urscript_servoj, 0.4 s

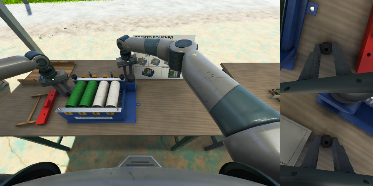R joints 87 -6 -101 49 -85 80 34, 713 89 17, -1 -1 -100, -36 93 0, 27. L joints 88 70 -101 101 87 -78 -121, 549 484 17, 0 0 -100, -45 89 0, 27. Torso joints 676. Base. Head 0 52. Camera 131 3 566, 61 0 -79, 0 -100 0
servoj([1.5209, -0.0992, -1.7688, 0.8636, -1.4831, 1.3953, 0.5932]) # right
rq_move(202) # right
servoj([1.5380, 1.2136, -1.7569, 1.7686, 1.5148, -1.3596, -2.1101]) # left
rq_move(202) # left
set_torso([0.676])
set_base([0.000, 0.000, 0.0000])
set_head([0.0011, 0.9089])

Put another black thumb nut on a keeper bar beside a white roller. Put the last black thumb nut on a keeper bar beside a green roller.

servoj([1.5626, -0.0836, -1.7512, 0.9023, -1.4667, 1.4228, 0.6082]) # right
rq_move(255) # right
servoj([1.5664, 1.2307, -1.7371, 1.7970, 1.5266, -1.3969, -2.0355]) # left
rq_move(222) # left
set_base([0.000, 0.000, -0.0002])
set_head([0.0033, 0.9095])
